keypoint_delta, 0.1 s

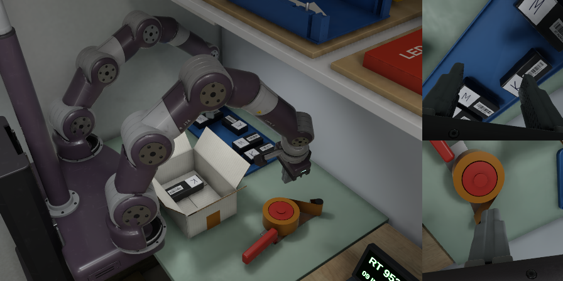R 173 824 870, 0 95 30, -43 -27 86, 0. L -26 890 1306, 7 100 1, 39 -4 92, 68. Base. Camera 1027, -3 62 78, 100 4 0

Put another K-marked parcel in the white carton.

R500500500500500500500500500 L532527541526493498485504524
